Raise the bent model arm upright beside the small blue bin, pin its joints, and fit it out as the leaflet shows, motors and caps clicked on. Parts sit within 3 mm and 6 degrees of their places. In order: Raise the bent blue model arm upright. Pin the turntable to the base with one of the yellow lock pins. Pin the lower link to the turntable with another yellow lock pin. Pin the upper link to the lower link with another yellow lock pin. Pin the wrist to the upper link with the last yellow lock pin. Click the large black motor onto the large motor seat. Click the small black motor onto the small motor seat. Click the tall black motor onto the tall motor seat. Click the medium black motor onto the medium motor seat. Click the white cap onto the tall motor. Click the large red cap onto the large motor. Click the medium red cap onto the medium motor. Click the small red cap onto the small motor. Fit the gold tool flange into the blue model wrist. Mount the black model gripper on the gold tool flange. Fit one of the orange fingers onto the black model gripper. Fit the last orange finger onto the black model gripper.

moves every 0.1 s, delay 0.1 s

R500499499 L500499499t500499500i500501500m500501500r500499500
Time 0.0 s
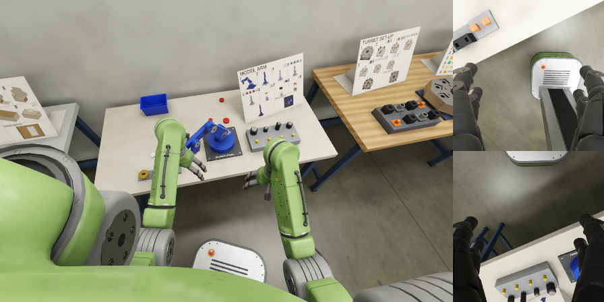C559 R534676313500600500403500525126t518426647i518574647m482574647r482426647e546640242 L456676332500600500597500475126t518574647i518426647m482426647r482574647e452630257 E514559

R502497500500494500500t500506500i500494500m500494500r500506500 L505492505503499496500t500494500i500506500m500506500r500494500
R506493502500484500500t500512500i500489500m500489500r500511500 L513480516507496490500t500488500i500512500m500512500r500488500
R510489504500472500500t500511500i500489500m500489500r500511500 L521466529512493483500t500489500i500512500m500512500r500488500
R513485507500462500500t500509499i500490499m500490499r500510499 L527454540517491477500t500491500i500511500m500511500r500489500
R516482508500456500500t500506500i500489500m500489500r500511500 L527447548521489474500t500494500i500511500m500511500r500489500
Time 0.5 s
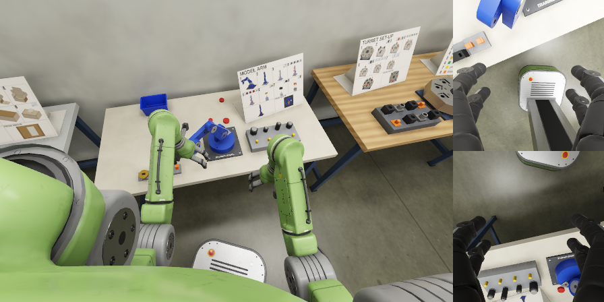C559 R537673315500600500400500496109t518438647i518562647m482562647r482438647e546638243 L463666342517598513597485481107t518562647i518439647m482439647r482561647e452628259 E514559

R517479509501454500500t500505500i500489500m500489500r500511500 L522445552523488473500t500495500i500511500m500511500r500489500
R520476509501454500500t500505500i500488500m500488500r500512500 L514444553524488474500t500495500i500511500m500511500r500489500e497508513
R524473510500455500500t500507500i500489500m500489500r500511500 L506442552526487475500t500493500i500511500m500511500r500489500
R529473511500455499500t500508500i500489500m500489500r500511500 L497439550526486476500t500492500i500511500m500511500r500489500
R533477512500454499500t500508500i500488500m500488500r500512500 L487438547526484477500t500491500i500510500m500510500r500490500
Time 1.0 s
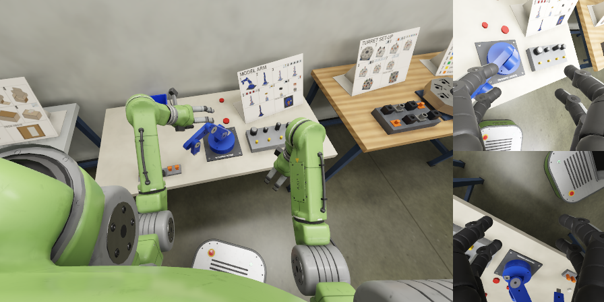C559 R548661321499600500436499423082t518448647i518545647m482545647r482455647e548626247 L472637370549567556585449487081t518552647i518455647m482455647r482545647e451630267 E514559

R536485511500454500500t500509500i500490500m500490500r500510500 L477438543527483478500t500491500i500505500m500505500r500495500
R537493510501454500500t500509500i500495500m500495500r500505500 L467441539528482479500t500491500i500503500m500503500r500497500
R538498508501454500500t500509500i500497500m500497500r500503500 L457444533527480479500t500496500i500501500m500501500r500499500
R539499506501455499500t500500499 L448447526527479480500t500493499i500516497m500516497r500484497
R540499504501455499500t500509499i500483497m500483497r500517497 L440451517526478481500t500498500i500501500m500501500r500499500
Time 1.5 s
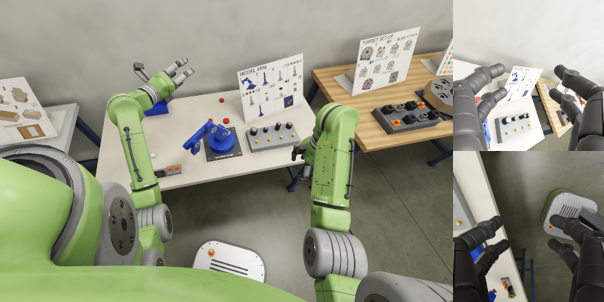C559 R567656326499600499514499401058t518461647i518535647m482535647r482465647e552615253 L456604392542514590565426481062t518540647i518462647m482462647r482538647e448632271 E514559

R540499502501454499500t500503500i500499500m500499500r500501500e512494508 L435455509524477482500t500491498i500510498m500510498r500490498
R536499501501459500500t500505500e512497509 L431461501523477482500t500499500i500493501m500493501r500507501e498506501
R529499500500468500500 L428466494522476483500t500501500e496506500
R518499500500480499500t500501500e505495504 L426472488519476483500e496506501
R507500499501491499500 L425477482518476483500e496503501
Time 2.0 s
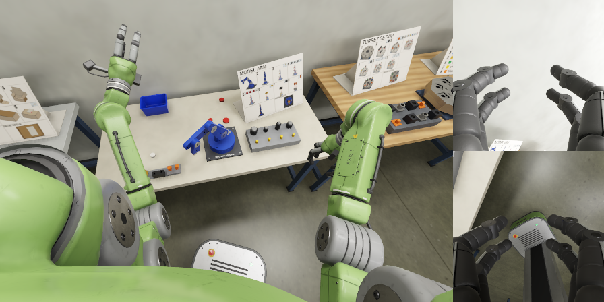C559 R585655327499600499575500433051t518466646i518533647m482533647r482467647e558610257 L420581395501468595548417472055t518536646i518465647m482465647r482535647e446634271 E514559

R501499499 L425481476517476483500e497497500
L426485470516476483500
L427490466515476483500
L429495462514476483500
L432500458513476482500
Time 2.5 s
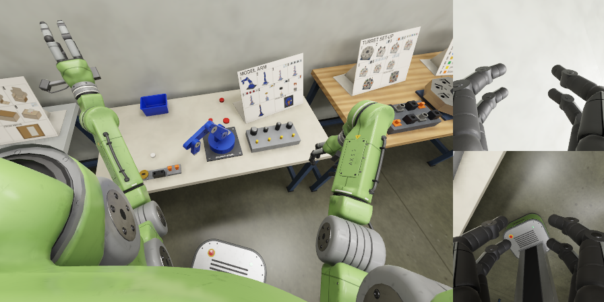C559 R586655328500600500577500437052t518466646i518533647m482533647r482467647e559609257 L380572381454451574535413465058t518537646i518463647m482463647r482537647e444632271 E514559

L434505455512476481500
L437511451511476479500
L440518449510476478500
L445525447510476477500
L450530445509476476500
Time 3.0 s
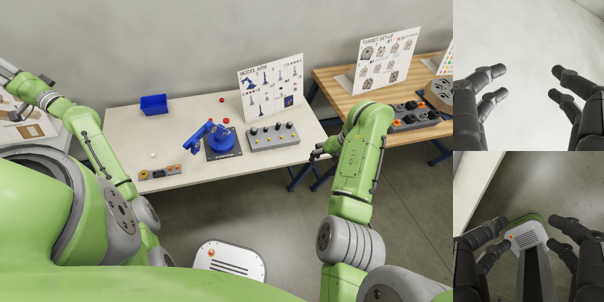C559 R586655328500600500577500437052t518466646i518533647m482533647r482467647e558609258 L346578356415463537520412458058t518537646i518463647m482463647r482537647e442621271 E514559

L457536443509476474500
L463542442509476473500
L472548443510476471500
L480554445510477469500
Re500499501 L491557448511478466500e487496506
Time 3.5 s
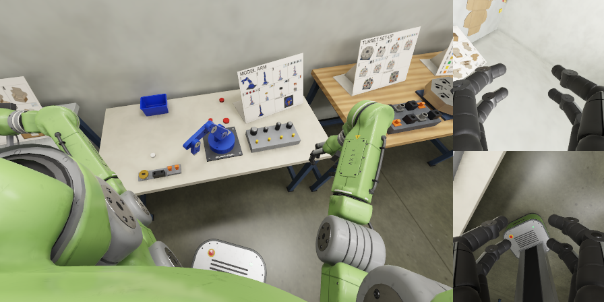C559 R586655328500600500577500436052t518466646i518533647m482533647r482467647e559610258 L325600326400506495498416446058t518537646i518463647m482463647r482537647e438615272 E514559

L501560451512479464500e486496505
Re500502502 L513560458513480462500e485493504
L523557466514481462500e485492503
L534552477516482461500e485492503
L541544486517483461500e485492501
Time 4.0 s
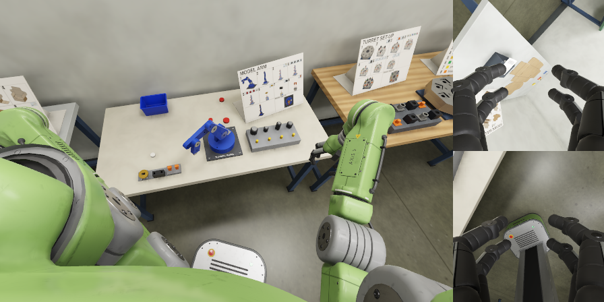C559 R586655328500600500577500436052t518466646i518533647m482533647r482467647e559609258 L331632304431567473473441424058t518537646i518463647m482463647r482537647e432612273 E514559

L547533496519485462500e485491500
L550524505521486462500e485492498
Re500501500 L546514510520488467500e488490496
L537507511517491474500
L525502507512494483500
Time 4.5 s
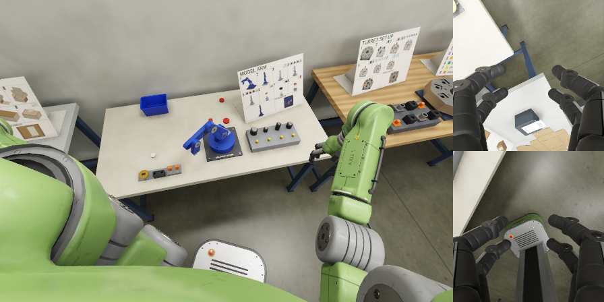C559 R586656328500600500577500436052t518466646i518533647m482533647r482467647e559610258 L356648305489599493472490404058t518537646i518463647m482463647r482537647e426610272 E514559

L512501502505497491500
hold
hold
hold
hold
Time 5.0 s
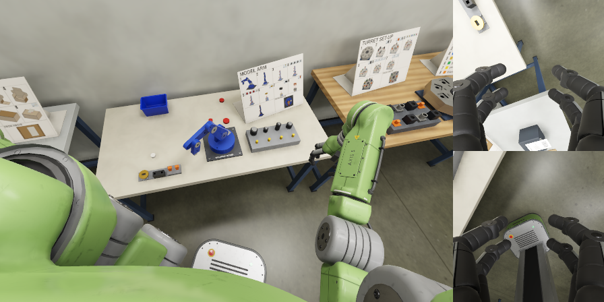C559 R586656328500600500577500436052t518466646i518533647m482533647r482467647e559610258 L361649307500600500475500403058t518537646i518463647m482463647r482537647e425608271 E514559

hold
R501499498 L501499497
hold
R501500498
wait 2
B501499501
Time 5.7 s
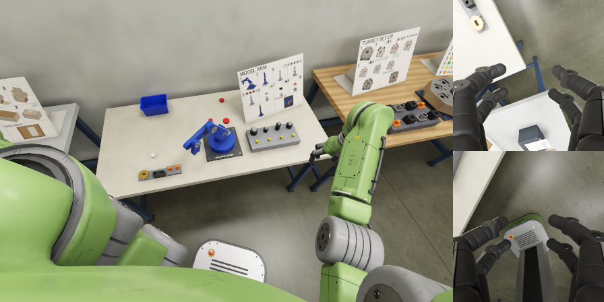C559 R586656328500600500577500436052t518466646i518533647m482533647r482467647e559610258 L361649307500600500475500403058t518537646i518463647m482463647r482537647e425608271 E514559

B504495509
B511487523
B519479539
B526472553
B531467563
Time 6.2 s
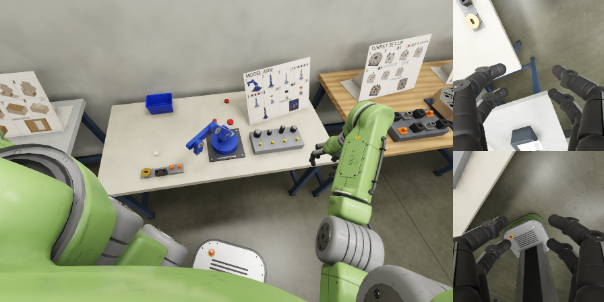C559 R588655328501600501577500436052t518466646i518533647m482533647r482467647e561611259 L362649307501600500475500403058t518537646i518463647m482463647r482537647e428608272 E514559

B535463570
B537462573
B536463573
B533465567
B529470558
